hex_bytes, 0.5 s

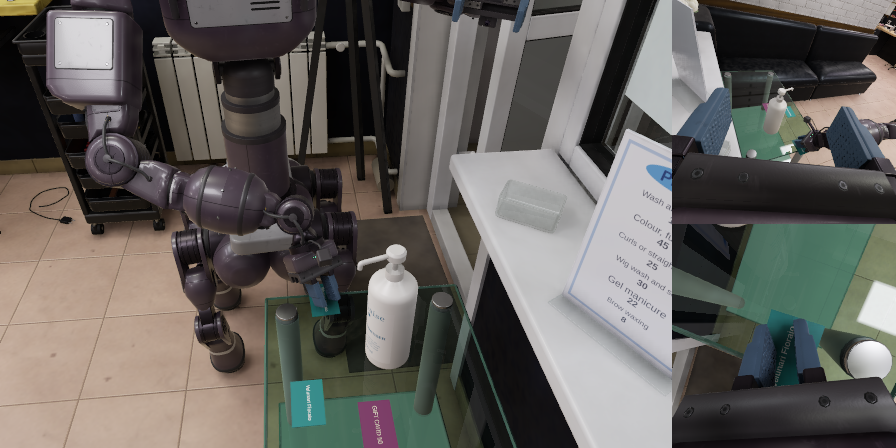R -22 777 711, 33 81 -49, -82 -1 -57, 21. L 261 310 938, -33 7 -94, -94 -6 33, 94. Camera 1480, 0 64 77, 100 0 0

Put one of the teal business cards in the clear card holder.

8497FE788800800800C657517FF84C7F581577228D
